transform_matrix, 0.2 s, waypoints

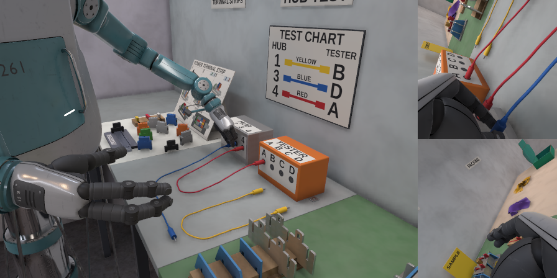R 407 -142 323, 53 84 -10, 83 -54 -10, 96, tips 15 -12 123, 21 106 124, 4 106 125. L 348 556 68, 27 29 -92, -73 69 0, 2, tips 17 -34 124, 16 -55 125, 7 -45 63. Base. Camera 609 -445 512, -30 87 -38, 95 32 -2
right matrix: 0.140 0.834 0.534 0.407 0.031 -0.542 0.840 -0.142 0.990 -0.101 -0.102 0.323; gripper: 0.096; thumb: 0.015 -0.012 0.123; index: 0.021 0.106 0.124; middle: 0.004 0.106 0.125
left matrix: -0.633 -0.726 0.270 0.348 -0.666 0.688 0.287 0.556 -0.395 0.002 -0.919 0.068; gripper: 0.002; thumb: 0.017 -0.034 0.124; index: 0.016 -0.055 0.125; middle: 0.007 -0.045 0.063
base: 0.000 0.000 0.000

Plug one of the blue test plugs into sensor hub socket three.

right matrix: 0.141 0.834 0.534 0.408 0.032 -0.543 0.839 -0.141 0.990 -0.101 -0.103 0.322
left matrix: -0.629 -0.728 0.273 0.355 -0.666 0.686 0.294 0.567 -0.401 0.003 -0.916 0.068; gripper: 0.000; thumb: 0.020 -0.064 0.110; index: 0.022 -0.025 0.109; middle: 0.007 -0.045 0.064
